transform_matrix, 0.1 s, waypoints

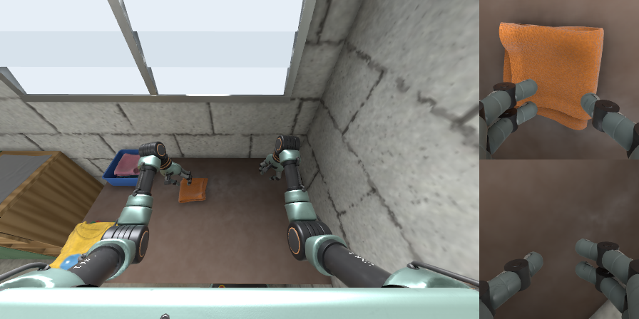R 578 -137 117, 10 17 -98, 70 69 19, 29, tips 0 -24 146, 12 23 147, -12 23 147. L 549 281 90, 1 -22 -98, -10 97 -22, 40, tips 0 29 146, 12 -28 147, -12 -28 147. Base. Head 0 50. Camera 132 0 768, 64 0 -77, 0 -100 0
right matrix: -0.711 0.696 0.101 0.578 0.701 0.692 0.172 -0.137 0.050 0.193 -0.980 0.117; gripper: 0.029; thumb: 0.000 -0.024 0.146; index: 0.012 0.023 0.147; middle: -0.012 0.023 0.147
left matrix: -0.995 -0.098 0.015 0.549 -0.099 0.970 -0.220 0.281 0.007 -0.220 -0.975 0.090; gripper: 0.040; thumb: 0.000 0.029 0.146; index: 0.012 -0.028 0.147; middle: -0.012 -0.028 0.147
base: 0.000 0.000 0.000
head: 0.001 0.874

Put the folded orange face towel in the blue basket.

right matrix: -0.711 0.696 0.101 0.578 0.701 0.692 0.171 -0.137 0.049 0.193 -0.980 0.117; gripper: 0.030; middle: -0.012 0.023 0.146
left matrix: -0.994 -0.104 0.025 0.546 -0.107 0.956 -0.273 0.306 0.004 -0.274 -0.962 0.093
base: 0.000 0.001 0.000
head: 0.001 0.857
